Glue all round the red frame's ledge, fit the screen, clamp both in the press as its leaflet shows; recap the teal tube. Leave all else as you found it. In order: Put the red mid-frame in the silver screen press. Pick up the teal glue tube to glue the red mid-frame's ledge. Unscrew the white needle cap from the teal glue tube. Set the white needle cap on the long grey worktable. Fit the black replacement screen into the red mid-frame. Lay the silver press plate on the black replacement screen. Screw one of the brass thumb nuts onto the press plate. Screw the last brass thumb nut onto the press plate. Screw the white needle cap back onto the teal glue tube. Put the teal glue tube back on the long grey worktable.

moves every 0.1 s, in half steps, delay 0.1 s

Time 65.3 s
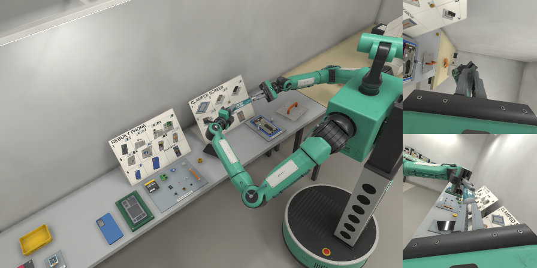C545 R543764574414498449459443571009e673784640 L518764560553501585501400500010e531790435

hold
hold
L503496501502500499508
hold
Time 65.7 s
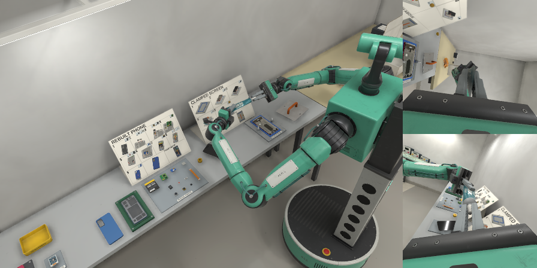C545 R543764574414498449459443571009e673785640 L518764560554501584501400500010e531790435

L503498501500500500508
hold
R503496498
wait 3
R503498498536500523500
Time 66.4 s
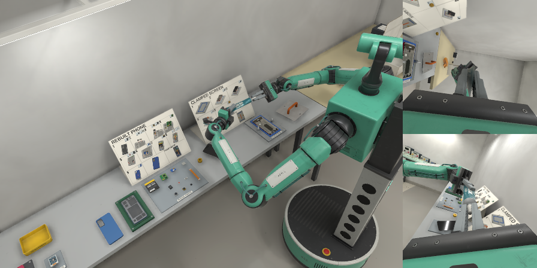C545 R543764574414498449459443571009e673785640 L518764560554500584501400500011e531790436

R503498498573502544500
R503496498587502552500
R504496495588502554500
R503496498589502553500
